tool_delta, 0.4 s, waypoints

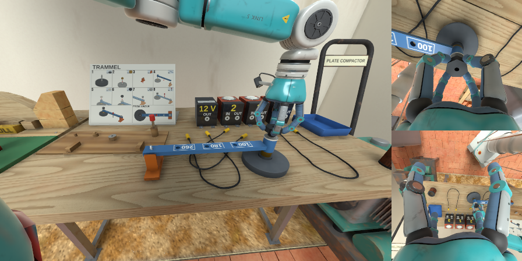R 420 -137 31, 0 100 0, -81 0 59, 126, tips 0 -73 123, 72 0 123, 0 72 123, -72 0 123. L 210 159 314, 0 100 -1, 40 1 92, 34, tips 0 24 122, 23 0 122, 0 -24 123, -24 0 122. Base. Head 36 28. Camera 278, 0 47 88, 100 0 0

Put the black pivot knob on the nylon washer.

R500500500500500500500 L499500500500500602485t500488495i481500491m498520491r519500491
